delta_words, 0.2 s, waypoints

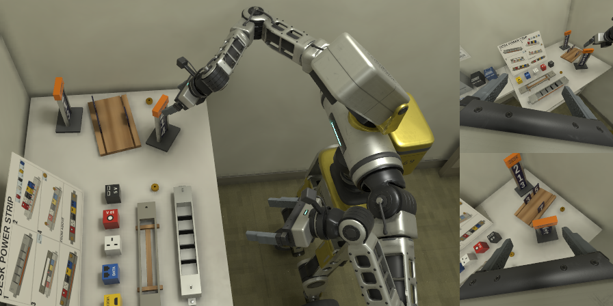R -101 1175 962, -59 77 24, 39 1 92, 100. L 133 978 471, -82 50 28, 47 30 83, 110. Base. Camera 1450, 5 83 55, 100 -6 0

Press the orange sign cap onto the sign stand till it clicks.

R right 10 up 21 near 16 tipaway 0 L right 0
